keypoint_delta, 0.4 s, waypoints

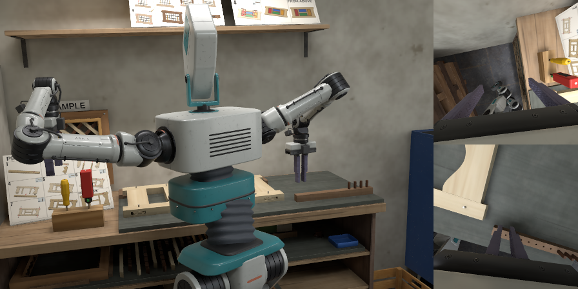R 349 516 1822, -1 100 0, 93 1 38, 21. L -540 313 1359, 0 100 0, -17 0 98, 128. Base. Camera 620, -1 19 98, 100 4 0

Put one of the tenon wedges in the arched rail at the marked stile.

R645500508500501505503500496 L500500500500501500500501500 B500500500
